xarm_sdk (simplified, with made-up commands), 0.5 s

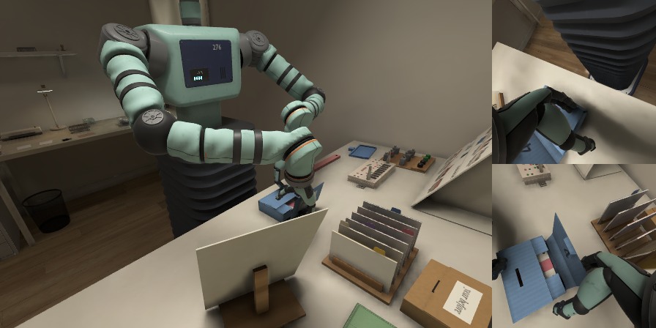R 434 -33 61, -66 -2 -75, 68 41 -61, 60, tips 12 3 104, 18 76 105, 3 75 105. L 339 94 61, 15 42 -90, 26 86 45, 60, tips 13 -3 104, 18 -76 105, 3 -75 105. Base. Camera 749 -455 422, -69 60 -41, 68 73 -6
right.set_servo_cartesian([434.4, -32.9, 61.3, -141.2, -14.8, 109.5])
right.set_gripper_position(630)
right.move_thumb(12.2, 3.2, 104.3)
right.move_index(17.6, 75.7, 105.0)
right.move_middle(3.2, 75.3, 105.4)
left.set_servo_cartesian([339.3, 93.6, 61.4, 153.5, 0.9, 162.5])
left.set_gripper_position(631)
left.move_thumb(12.9, -3.0, 104.3)
left.move_index(17.6, -75.8, 105.1)
left.move_middle(3.3, -75.2, 105.0)
base.move(0.0, 0.0, 0.0)

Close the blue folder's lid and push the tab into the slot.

right.set_servo_cartesian([394.1, -30.8, 83.9, -141.9, -8.5, 112.7])
right.move_thumb(12.3, 2.8, 104.2)
right.move_index(17.7, 75.0, 105.9)
right.move_middle(3.3, 75.2, 105.4)
left.set_servo_cartesian([339.4, 95.5, 56.2, 152.7, 1.0, 162.2])
left.set_gripper_position(663)
left.move_thumb(12.8, -3.6, 104.4)
left.move_index(17.9, -82.4, 104.5)
left.move_middle(3.3, -76.2, 104.8)
base.move(0.0, 0.1, 0.0)
